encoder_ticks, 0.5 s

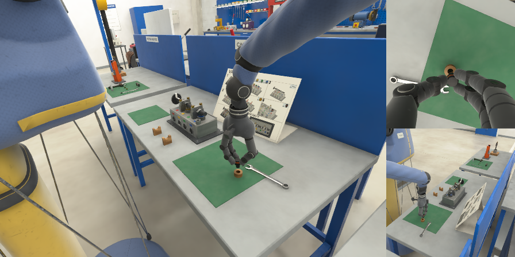R joints 86 61 -123 127 -60 -23 53, 483 -358 74, 1 0 -100, -12 99 0, 10, tips 0 -17 176, 15 16 178, -15 17 178. Torso joints 878. Camera -11 -726 539, 56 68 -47, 74 -67 -10
3027,2746,644,3488,1365,1784,2650,10,0,-17,176,15,16,178,-15,17,178,878

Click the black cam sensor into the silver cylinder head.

3085,2596,694,3522,1279,1856,2850,0,0,12,161,15,-9,167,-15,-6,168,875
